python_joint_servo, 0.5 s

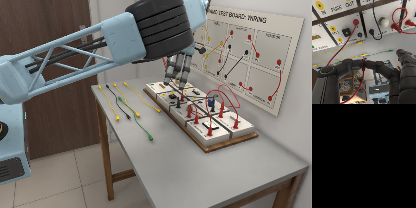R joints 32 70 85 83 128 -100 -19, 710 120 168, -36 4 -93, -33 -94 8, 3, tips 0 -15 159, 30 94 177, 0 12 161, -30 94 177. Torso joints 479. Camera 241 -652 503, 42 79 -46, 89 -46 0
arm.servo_j([0.566, 1.222, 1.492, 1.450, 2.238, -1.744, -0.333])
arm.gripper.move(0.003)
arm.move_thumb(0.000, -0.015, 0.159)
arm.move_index(0.030, 0.094, 0.177)
arm.move_middle(0.000, 0.012, 0.161)
arm.move_ring(-0.030, 0.094, 0.177)
torso.move(0.479)

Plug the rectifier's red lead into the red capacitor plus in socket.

arm.servo_j([0.615, 1.177, 1.480, 1.390, 2.336, -1.646, -0.039])
arm.gripper.move(0.000)
arm.move_thumb(0.000, -0.004, 0.152)
arm.move_middle(0.000, -0.006, 0.149)
arm.move_ring(-0.030, 0.095, 0.177)
